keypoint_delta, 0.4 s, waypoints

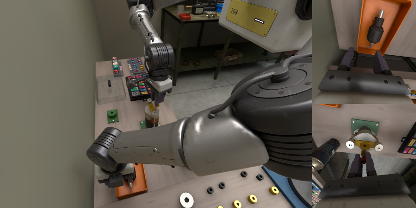R 16 390 443, -1 100 0, -54 0 84, 13. L -100 489 183, 0 100 0, 97 0 23, 50. Base. Camera 591, 2 69 73, 100 -3 0

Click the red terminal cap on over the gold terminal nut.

R500504499492500511506500490 L500500500
